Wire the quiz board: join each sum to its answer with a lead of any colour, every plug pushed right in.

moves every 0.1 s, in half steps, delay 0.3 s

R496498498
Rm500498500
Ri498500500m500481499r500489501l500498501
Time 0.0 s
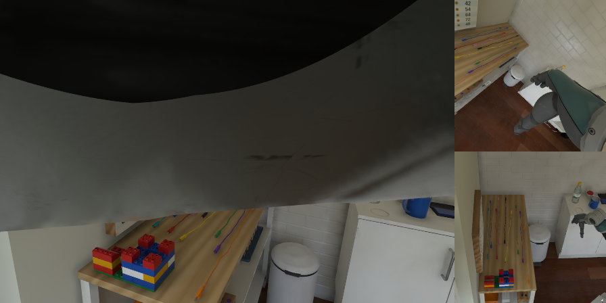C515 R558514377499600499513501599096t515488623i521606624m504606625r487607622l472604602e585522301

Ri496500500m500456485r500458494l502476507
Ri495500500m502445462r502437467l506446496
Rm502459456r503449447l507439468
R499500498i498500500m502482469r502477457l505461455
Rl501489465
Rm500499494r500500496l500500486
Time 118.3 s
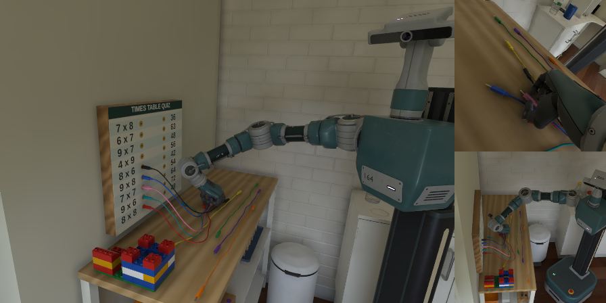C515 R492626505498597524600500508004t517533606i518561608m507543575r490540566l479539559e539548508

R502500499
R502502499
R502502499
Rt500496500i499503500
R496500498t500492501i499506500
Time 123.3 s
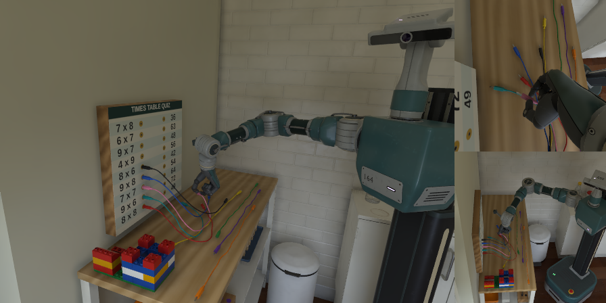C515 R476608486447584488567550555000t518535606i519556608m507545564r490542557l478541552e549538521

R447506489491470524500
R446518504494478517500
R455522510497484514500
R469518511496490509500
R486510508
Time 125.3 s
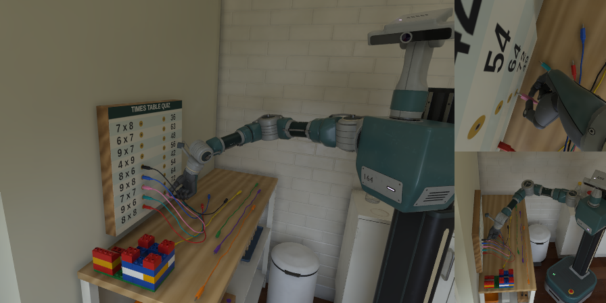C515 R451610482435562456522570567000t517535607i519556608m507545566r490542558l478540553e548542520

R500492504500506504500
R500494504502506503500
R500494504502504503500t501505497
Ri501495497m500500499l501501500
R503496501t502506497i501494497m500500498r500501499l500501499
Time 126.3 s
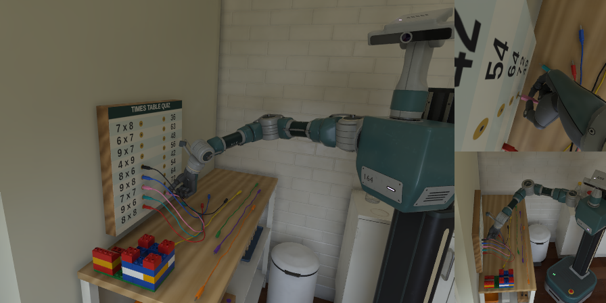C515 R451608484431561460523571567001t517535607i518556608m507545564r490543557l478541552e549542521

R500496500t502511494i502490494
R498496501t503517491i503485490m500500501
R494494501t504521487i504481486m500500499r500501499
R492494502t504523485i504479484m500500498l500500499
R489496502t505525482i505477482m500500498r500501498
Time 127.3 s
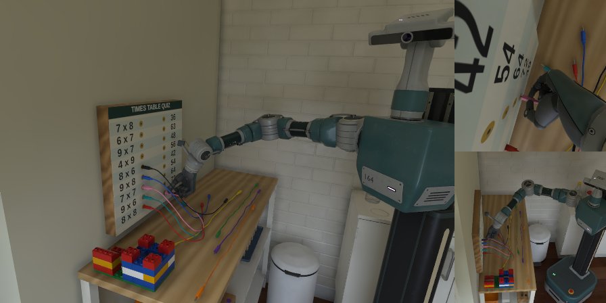C515 R449608484432561460523570567000t516535607i519556608m507545564r490543556l478541552e548542520

hold
R490496503
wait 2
R497496499
R503496498
R505496497
Rt505520486i504482488
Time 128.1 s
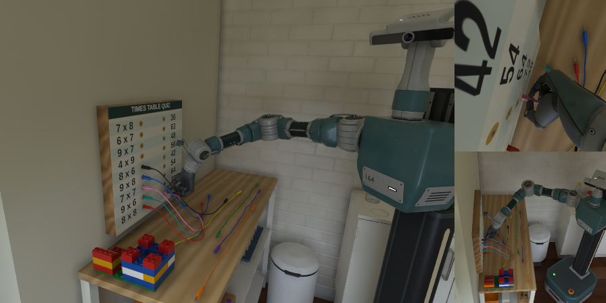C515 R448608485432561459523570567000t516535607i519556608m507545563r490543556l478541552e547542519

Rt501507496i501493497
Rt500499500i500501500
Rt500498500
Rt500497500i500502500
R503500498t500497500i500503500
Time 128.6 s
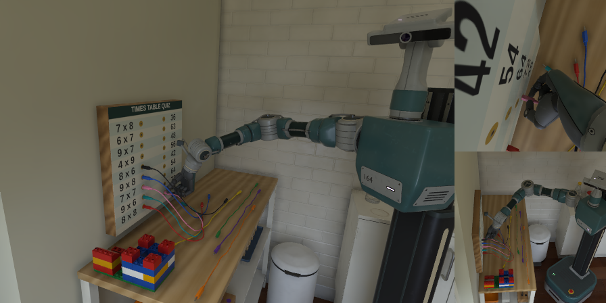C515 R448608485432561460523571567000t516535607i519556608m507545563r490543556l478541552e548542520

Rt500495500i499507500m500500502r500499501l500499501
Rt501496499i499507499m500499506r500498504l500499504
Rr500499504l500499503
Rm500500506r500497504l501498504
Rt501500500m499500506r500499505l501498503
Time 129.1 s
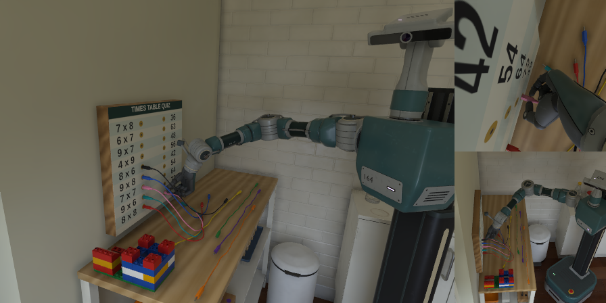C515 R449608484431561459523571567006t516531607i518560609m507545563r490543557l478541552e548542520

Rl501499503
Rr500501504
Rr500500502l500500501
Rm500500501l500500501
R504496500l500500501
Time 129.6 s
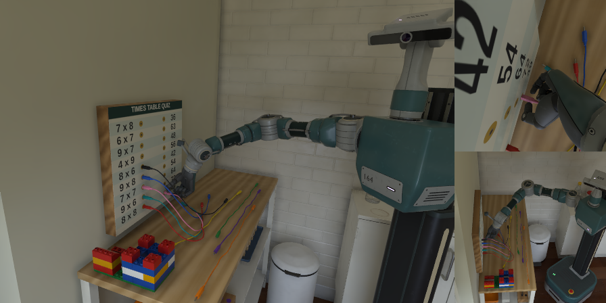C515 R449608484432561460523571567011t517529606i518565608m506543573r490540564l479538557e548542520

R513486506
R528476511501502497500
R561472508506512490500
R586476504509520480500e520478518
R590488519513528471500
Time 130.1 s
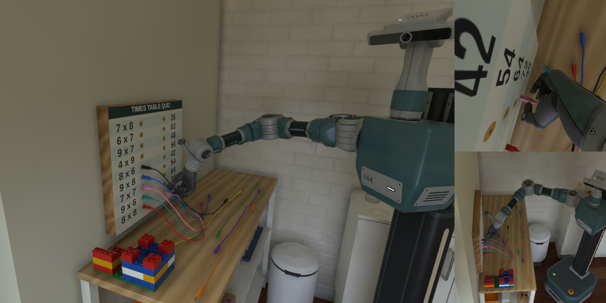C515 R450606486432561460523570567010t517529607i518565608m506543574r490540566l479539559e549542521

R584504536515536463500
R577514547518538459500
R574514549519538458500
R574514549519540458500
R574514549518540459500
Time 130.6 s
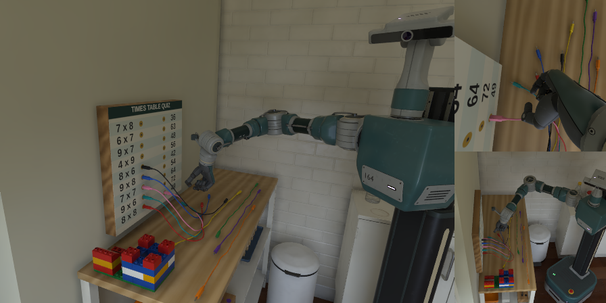C515 R472604493441579483554554564011t517529607i518565608m506543574r490540566l479539559e554538525

R575516551518540459500
R565522550519538461500
R523536542516532465500
R479550531511526472500
R471550517507516484500
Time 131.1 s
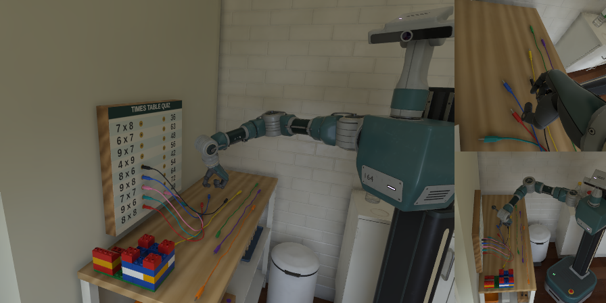C515 R492609508474596513588518544011t517529607i518565608m506543574r490540566l479539559e552539524

R484540507
R495520503
hold
R502498499
hold
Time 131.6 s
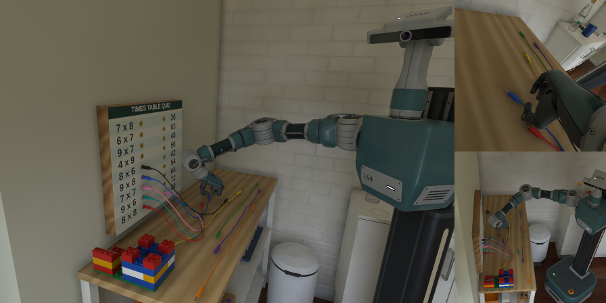C515 R490621514493597523595500530011t517529607i518565608m506543574r490540566l479539559e542545513

R501500502
R493508520
R487518538
R491522531
R498520515
R501516502
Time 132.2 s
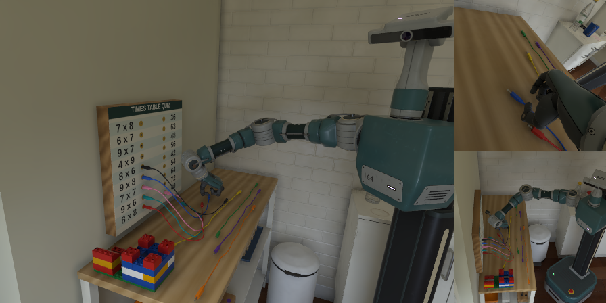C515 R489622517493597523595500531011t517529607i518565608m506543574r490540566l479539559e542546513

R502514499
R503510498
hold
hold
Rt499503500i500497500
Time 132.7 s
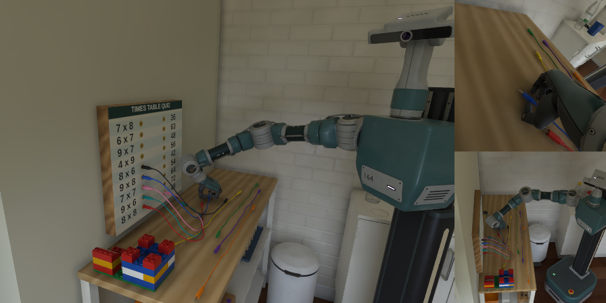C515 R487627521493597523595500531011t517529607i518565608m506543574r490540566l479539559e540549510

Rt500505500i501495500
hold
Ri501495500
Ri500495500
Rt500502500i500495500
Rt500501499i500497499
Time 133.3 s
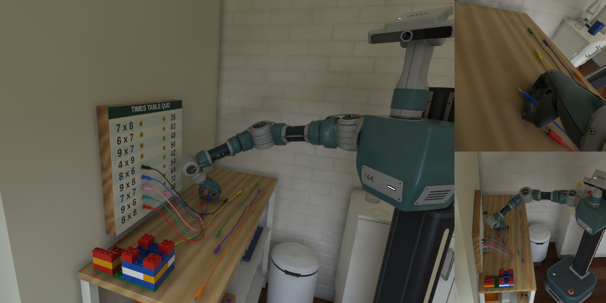C515 R487628521492597523595500531005t518532606i518561608m506543574r490540566l479539559e540549510

R502500499t501511494i502489493m500500498r500501498l500501498
Rt502515491i503486490m500500497r500500497l501500497
Rt501512494i502489494m500500497l501500497
Rt501512495i502489495m500500497r500500497l501501498
Rm500500497r500500497l500501498
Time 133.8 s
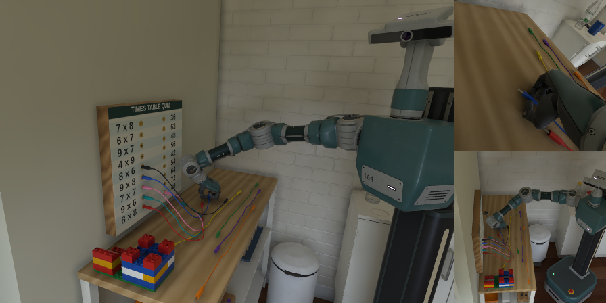C515 R487628521493597523595500531001t518534605i519557607m506543573r490540565l479539559e540549510

Rt501513494i502488494m500500497
Rt502514493i502487493m500500497r500501498l500501498
Rt502514492i501487492m500501498
Rt502515491
Ri503486491m500501499r499501498
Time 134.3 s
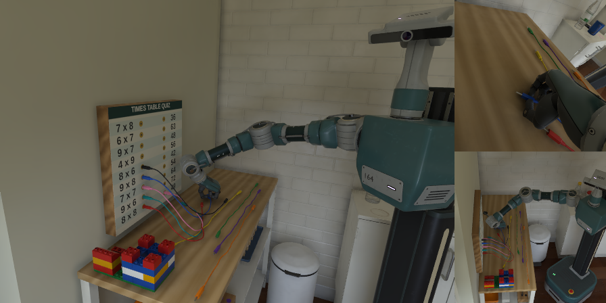C515 R487628521493597523595500531000t518535605i520556607m506543568r491540561l479540555e540549510

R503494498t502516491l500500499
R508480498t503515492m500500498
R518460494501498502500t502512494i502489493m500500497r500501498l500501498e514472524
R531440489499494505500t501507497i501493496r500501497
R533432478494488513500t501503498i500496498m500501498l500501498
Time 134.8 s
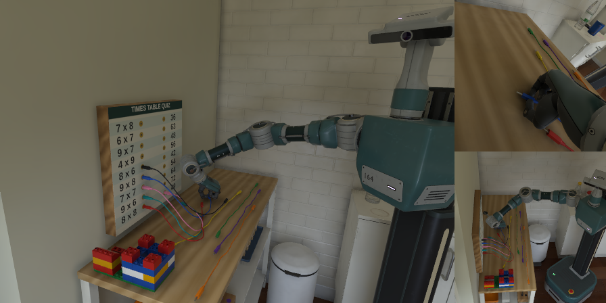C515 R487627521493597523595500531000t517536605i519556607m506544566r490542559l479541553e540549510

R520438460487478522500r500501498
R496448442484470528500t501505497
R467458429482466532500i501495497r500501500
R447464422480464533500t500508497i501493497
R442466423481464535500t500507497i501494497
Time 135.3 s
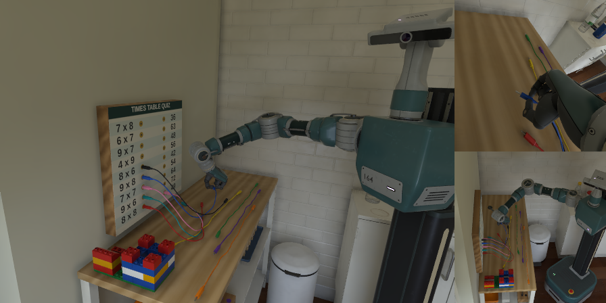C515 R492613516481597517591511540001t519535606i519556608m506545562r490543556l478542550e550540522

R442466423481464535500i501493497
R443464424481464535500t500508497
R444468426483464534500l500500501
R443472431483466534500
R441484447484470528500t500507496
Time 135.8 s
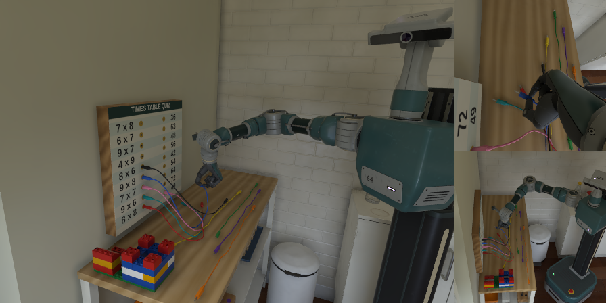C515 R478603495451587490565544561000t518535606i519556608m506545562r490543556l478542550e553537525

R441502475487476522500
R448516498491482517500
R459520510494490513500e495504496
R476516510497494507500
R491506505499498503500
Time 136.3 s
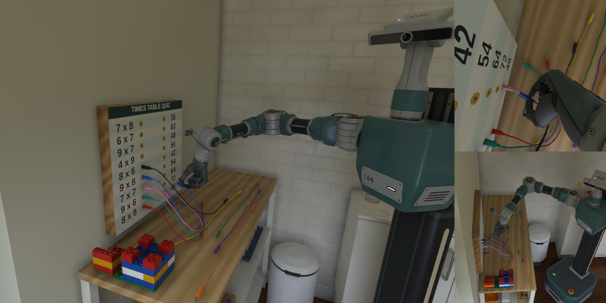C515 R461598479437568462532567567000t518536607i518556609m506545562r490543556l478542551e551538523

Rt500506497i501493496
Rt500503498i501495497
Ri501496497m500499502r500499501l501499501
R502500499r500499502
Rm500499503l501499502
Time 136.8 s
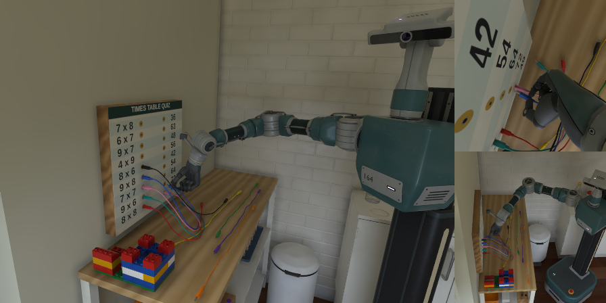C515 R455601480436563456524571567000t518536607i518556609m506545562r490543556l478542551e550539522

R502500499
hold
hold
R502496499501498502500
R502494499500496504500
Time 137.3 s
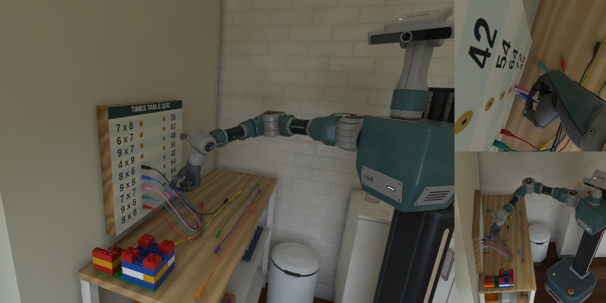C515 R455601481436563457524570567000t518535606i519556608m506544565r490542558l479541553e550539522

R498496501
R496498500
R494498501
R494498501
hold
R497498499
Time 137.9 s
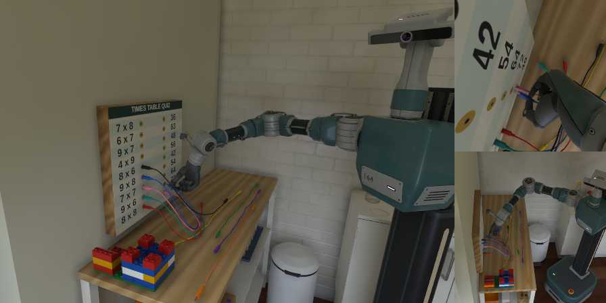C515 R454601481435562455522571567000t518535606i519556608m506544565r490542558l479541553e551539522

R499496503501502502500
R502494503501504502500
R503492505502504503500
R502492503502504503500
R500492504502506503500
